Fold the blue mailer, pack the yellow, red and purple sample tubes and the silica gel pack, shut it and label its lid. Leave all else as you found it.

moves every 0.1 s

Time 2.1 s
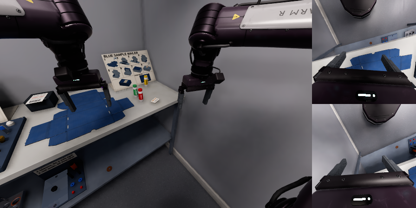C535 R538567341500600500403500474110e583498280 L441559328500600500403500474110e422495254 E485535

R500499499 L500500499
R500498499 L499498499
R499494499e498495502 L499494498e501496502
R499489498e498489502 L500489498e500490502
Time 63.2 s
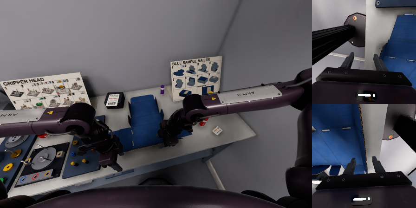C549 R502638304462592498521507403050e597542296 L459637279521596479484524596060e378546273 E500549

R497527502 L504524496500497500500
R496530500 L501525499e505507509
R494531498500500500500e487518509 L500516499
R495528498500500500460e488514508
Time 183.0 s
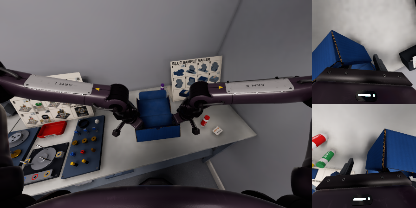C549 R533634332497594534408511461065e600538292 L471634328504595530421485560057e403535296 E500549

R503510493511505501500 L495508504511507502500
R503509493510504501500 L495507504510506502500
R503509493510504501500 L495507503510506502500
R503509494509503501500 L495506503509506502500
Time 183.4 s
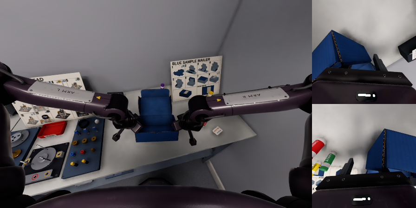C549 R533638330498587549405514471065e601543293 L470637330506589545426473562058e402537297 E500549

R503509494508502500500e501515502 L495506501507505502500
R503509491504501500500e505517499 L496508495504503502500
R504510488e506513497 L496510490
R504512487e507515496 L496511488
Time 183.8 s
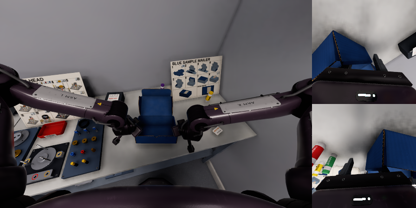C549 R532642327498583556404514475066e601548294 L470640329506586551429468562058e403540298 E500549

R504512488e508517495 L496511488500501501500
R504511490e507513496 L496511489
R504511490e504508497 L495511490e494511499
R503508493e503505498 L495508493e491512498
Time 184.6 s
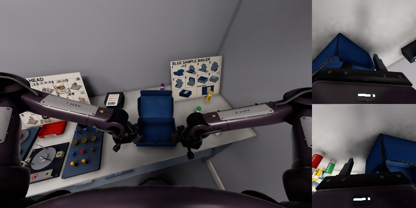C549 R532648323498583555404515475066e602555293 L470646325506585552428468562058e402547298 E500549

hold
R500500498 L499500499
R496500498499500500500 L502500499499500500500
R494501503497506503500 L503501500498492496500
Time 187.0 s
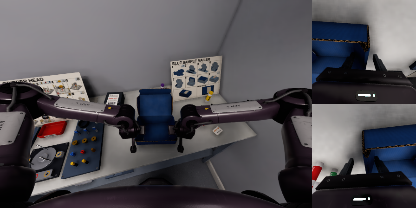C549 R528649327499588547400500499064e598558296 L472649327500589546400500501056e404555300 E500549

R498501503500500500466 L499501502501499500474
R496502507 L499503506
R495503508500499500500 L499503507501498500500e499507500
R495502507 L499503506e498508499
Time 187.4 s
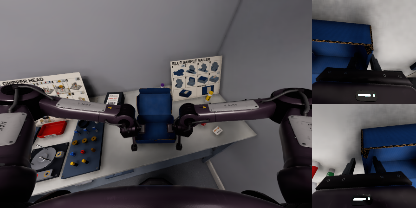C549 R526650330499589546400499498046e597559297 L472650329500588547400500498031e404557300 E500549

R498501504 L498502503e499505498
R500500501501500499500
hold
R502499499500500499479 L498499499500499501478
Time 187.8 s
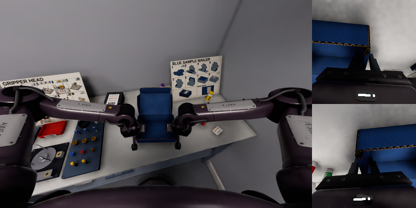C549 R525650331499588547400500498024e596559297 L471650330500588547400500498031e403558299 E500549

hold
hold
L499500498
hold
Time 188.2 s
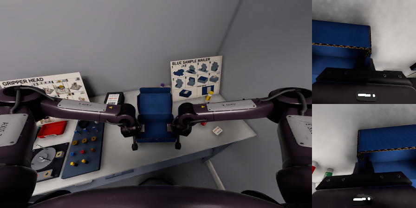C549 R526650331499589547400500498011e596559297 L471651330499588547400500498011e404558299 E500549

hold
R502500499501500499497 L498500499
R502504499 L499504499
R502509499e498502502 L499508499e497512498
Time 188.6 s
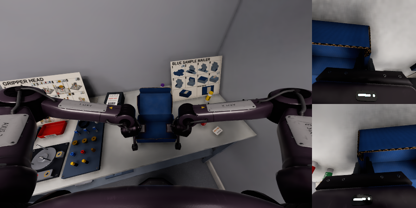C549 R526651331499588548400500498010e596559298 L471651331499588548400500498010e404559300 E500549

R502510499 L499509498500500500500e496514496
R501509499 L498510498e497512496
R501509499 L498509499
R501510499 L499509499
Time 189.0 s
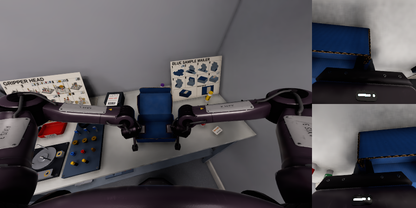C549 R526653332499588548400500498009e595560299 L471653331499588548400500498010e402563299 E500549

R501511499 L499510499
R501512499 L499511499
R501512499
R501511499499500500500
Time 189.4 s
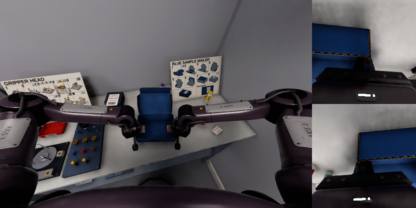C549 R526654333499588547400500498009e595560299 L471654332499588547400500498010e403563300 E500549

hold
hold
L499509500
hold
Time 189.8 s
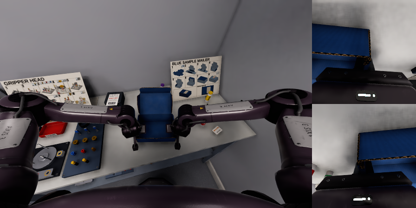C549 R526654332499588547400500498009e595560299 L471654332499588547400500498009e403563300 E500549

hold
R501511500 L499510500
R501512500 L499511500
R501513500
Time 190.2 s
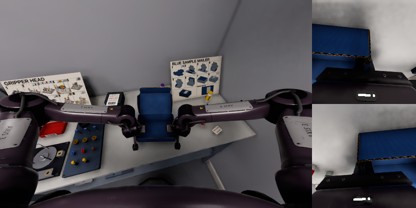C548 R526654333499588547400500498009e595561300 L471654332499589546400500497009e403564300 E500549

L499512501
R501513500
hold
hold
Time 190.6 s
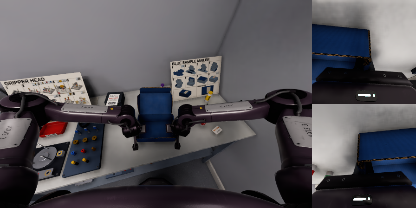C548 R526654333499589546400500498009e595561300 L471655332499589546400500497009e403564301 E500549

L499511501
R501513500501500500497 L499511501502501500497
hold
L499511501502500500504
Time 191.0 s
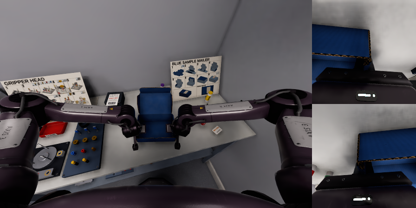C548 R526654333499589546400500499009e595561300 L471655332499589546400500497009e403564300 E500549

hold
hold
hold
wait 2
L499511501502501500508
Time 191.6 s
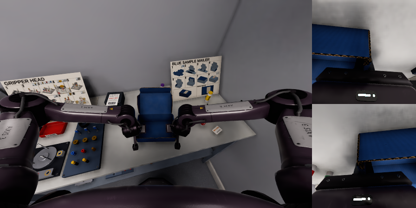C548 R526654333499589546400500499009e595561300 L471655332499589546400500497009e403564300 E500549

hold
hold
R501515500 L499513501
R501516500e500510498 L499515501
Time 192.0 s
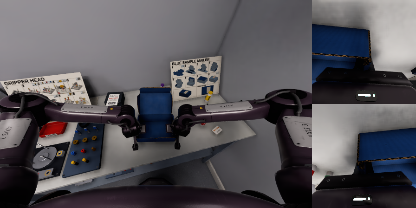C548 R526654333499589546400500499009e595561300 L471655332499589546400500497009e403564300 E500549

Re501512497
hold
hold
hold
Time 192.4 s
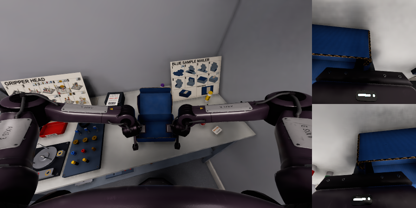C548 R526654333499589546400500499009e596562300 L471655332499589545400500497009e403564301 E500549

hold
hold
hold
hold
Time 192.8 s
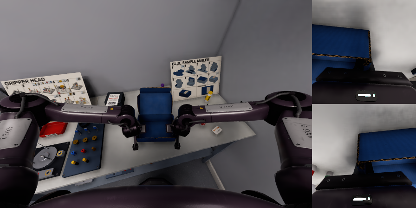C548 R526654333499589546400500499009e596562300 L471655332499589545400500497009e403564301 E500549

R501511500501499499500 L498509501502501501504
R502506500501499497500 L497506501502501503500
R504505500501499495500 L495505501503501506500
R506505501502500493500 L494505501503500507500
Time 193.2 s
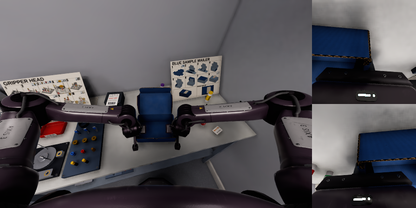C549 R526654332500589546400502498009e595562299 L471655331497589545400498499010e404564300 E500549

R506505501502500493504 L494505501503499506500
L494505501503499506500
R506506500 L494506501
R506508500 L494508501
R506509500 L494509501
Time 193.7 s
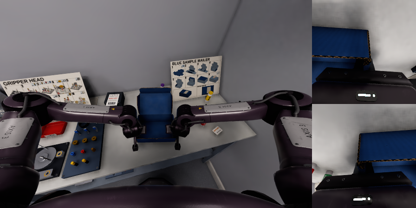C549 R526654331501589546400503497010e594562299 L471655330497589545400497499010e404564300 E500549

R506511500 L494511501
hold
hold
R506511500502502494514 L494511501503498505515
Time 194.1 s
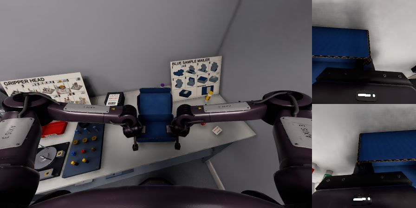C549 R526655332501589546400503496010e594562299 L471655331497589545400497499010e404564301 E500549

R506511500502502494506 L494511501503498505506
hold
R503510501 L494511501503499506500
hold
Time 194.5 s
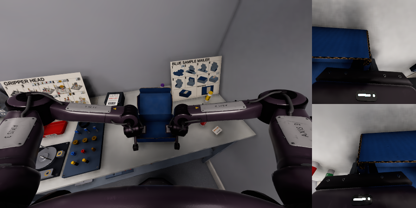C549 R527655332505589545400507498024e592563301 L470655331494589545400494498016e406564302 E500549

R502510501502500499500
hold
hold
hold
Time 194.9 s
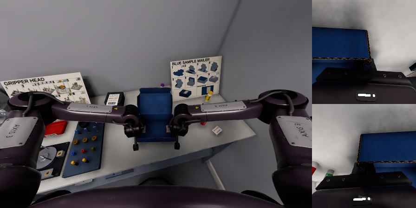C549 R527655332505589545400507497016e592563301 L470655331493589545400493498017e406564302 E500549

hold
hold
hold
hold
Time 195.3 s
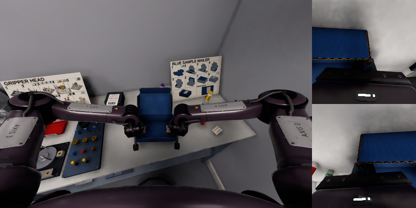C549 R527655332505589545400507497016e592563301 L470655331493589545400493498017e406564302 E500549

hold
hold
hold
hold
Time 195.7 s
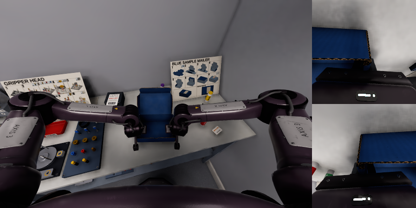C549 R527655332505589545400507497016e592563301 L470655331493589545400493498017e407564302 E500549

hold
R503510501 L497511501
R503511501 L497512501
R503512501 L497513501
R503513501 L497514501
hold
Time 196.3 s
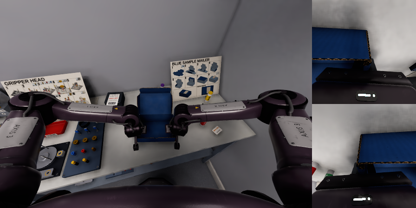C548 R527655333505589545400507497016e592563301 L471655332493589545400493498016e407565302 E500549

hold
hold
R503513501503500499512 L496514501503499501512
hold
L497514501503500502500
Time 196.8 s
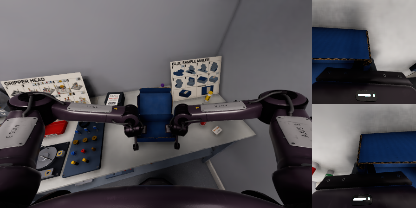C548 R527655332505589545400507497016e592563301 L470655332493589545400494498016e406565302 E500549

hold
hold
R502513501503500499500
L498514501
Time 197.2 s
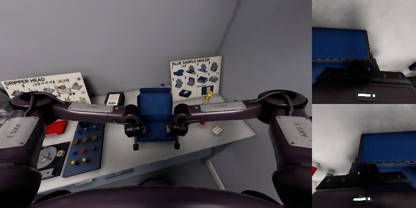C548 R527655333506589545400508498028e592563302 L470655332492589545400492498028e407565303 E500549

R501513501
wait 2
R501514501 L498515501
R501515501 L498516501
R501516501 L498517501
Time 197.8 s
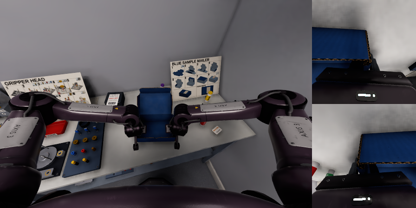C548 R527655333506589545400507498027e592563302 L470655332492589545400492498028e407565303 E500549

R501517501 L498518501
hold
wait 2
R502513501503500499513 L498514501503500501513
R502509501 L498510501
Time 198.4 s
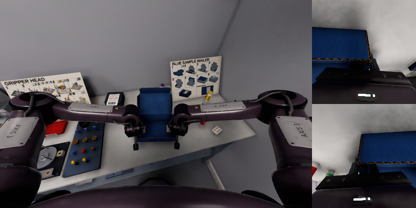C548 R527655332506589545400507498028e592563301 L470655332492589545400492498028e407565302 E500549

R501505501 L498506501
R501501502503500500500 L499502502503501500500
R498497506502500504500e508495496 L502497507503501496500e491495496
R497493509502500507500e515492492 L504492511503500492500e485492492
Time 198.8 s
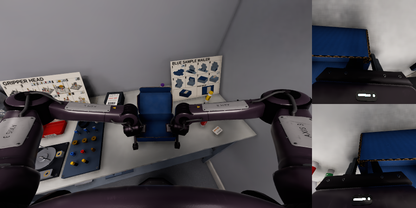C549 R527653333503589545400504499040e593562299 L471654332496589546400496498041e405564300 E500549

R497494506502500506500 L503493507
L502496500502501498500
R499499498
hold
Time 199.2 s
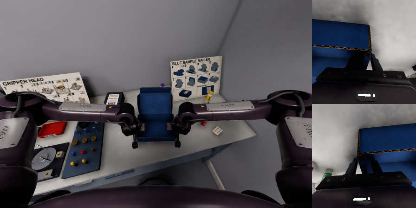C549 R526652334499588547400500499040e596561297 L471652333499588547400500498041e402562298 E500549

R500500499
hold
L500501499
L500502499
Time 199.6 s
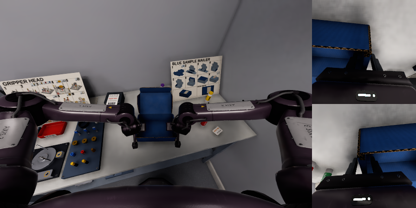C549 R526652334499588547400500499040e596561297 L471653333499588547400500498041e402563298 E500549

hold
hold
hold
R500485495484500500500 L501484495484500500500
R500467491469499499500e492476507 L502467491470500500500e506475508
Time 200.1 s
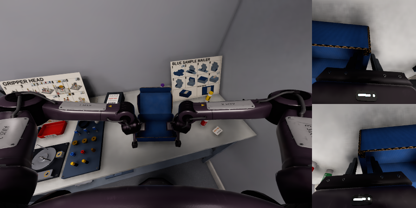C549 R526650333499592538400500498040e596559297 L471650332499592539400500499041e402561298 E500549

R501455491469498499500 L501457489469501500500
R504454494476495499500e487452505 L498456489475505500500
R515462509486481498500e490441499 L493464490484518501500e506444499
R526472526497466498500e497452492 L486476491492532501520e502437493
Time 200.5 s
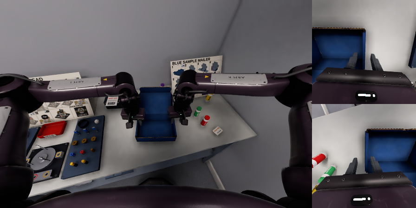C549 R530632332500600504401501484040e592539298 L471633328501600503401500512041e405544299 E500549

R533481534502459498500e503471491 L483483494497539500500e493466488
R536487537505457497517e505485492 L483489495499541499500e486487487
R536492538506457496500e504490494 L482490497501541498500e484492486
R537494538506458494500e502491496 L483490497501541497500e483493485
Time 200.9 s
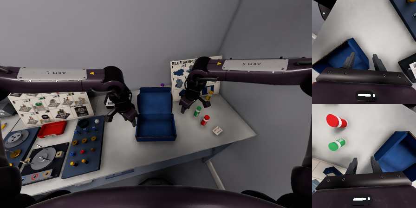C549 R545626349500600509431507428044e595530294 L463627327503600501426502567061e399533293 E500549

R539495537507458492500e503499498 L483491496502542497500e483494484
R540497535507458490500e505505499 L483491495503542496500e483496482
R543500534506458488500e504508500 L483490495503541496500
R544501534505459486500e504513502 L483490496504541495500
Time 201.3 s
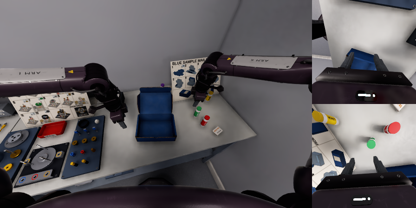C549 R563625365505598520490521403057e597530292 L455623325510600501481501598061e390531285 E500549

R544502533505460485500e504516503 L484491496505541494500
R544504532504460483500e503516503 L485491496505538495500
R545506531504461481500e500513504 L490494497503524497500
R546507530503462480500e499515505
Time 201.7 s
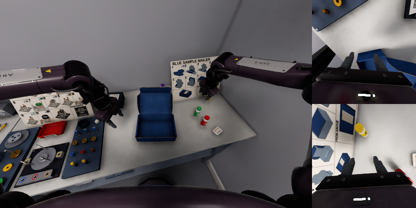C549 R583627380514594531552520417057e600536293 L449620324517598500532494595061e384531276 E500549

R546508528501463479500e500521505
R542509524500467480500e501524504
R526506515501479487500e500517504
R510502505501491494500e499510503
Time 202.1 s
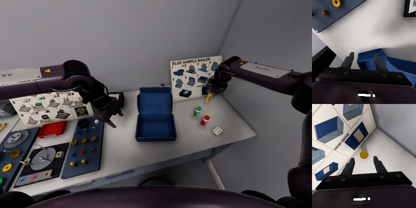C549 R600630391522589540586501450057e600544293 L449619324517599500532494594061e383531276 E500549

hold
hold
hold
hold
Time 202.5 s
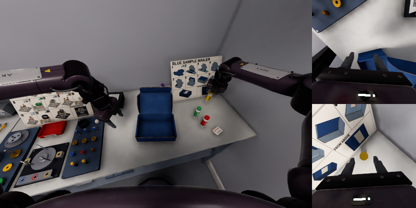C549 R600630391523588541587500451057e601545293 L449619324517598500532494594061e383531276 E500549

L500500499
hold
hold
L499499498
hold
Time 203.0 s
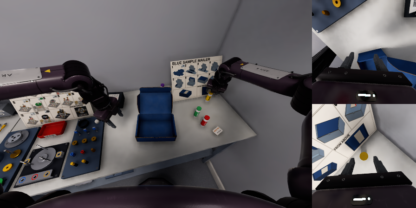C549 R600630391523588541587500451057e601545293 L449620324517599500532494594061e383531276 E500549

hold
hold
R501509500
R502520503
